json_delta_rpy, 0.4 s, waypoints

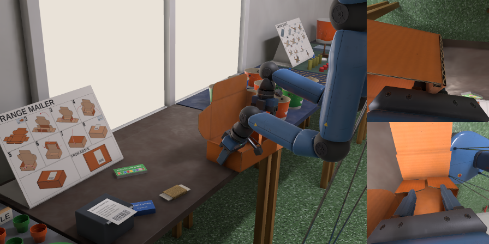R 447 -131 844, -1 14 -99, -100 1 1, 62. L 487 98 783, 47 -6 -88, 14 99 0, 14. Base. Camera -217 1376 1513, 53 -76 -37, -82 -57 1

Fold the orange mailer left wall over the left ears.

{"right": {"position": {"x": -0.2, "y": -2.5, "z": 2.4}, "rotation": {"roll": 0.0, "pitch": -0.1, "yaw": -1.9}}, "left": {"position": {"x": -0.1, "y": -1.2, "z": -3.9}, "rotation": {"roll": -0.2, "pitch": -1.6, "yaw": 0.0}, "grip": 0.04}, "base": {"forward": 0.0, "left": 0.1, "turn_left": 0.0}}
